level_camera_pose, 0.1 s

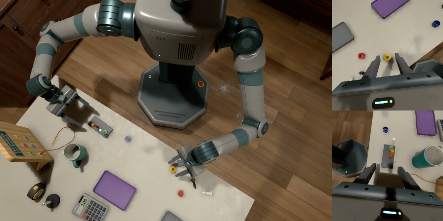R -393 1044 224, 40 87 -29, -59 0 -81, 86. L 39 1072 -19, -43 87 -24, -49 -1 87, 56. Base. Camera 1120, 0 97 23, 100 0 0
R402761306540587471441500419086 L510768245457587476451499587056 B500500500

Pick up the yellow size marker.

R405769304540587472442500418086 L509770245457587476451500587056
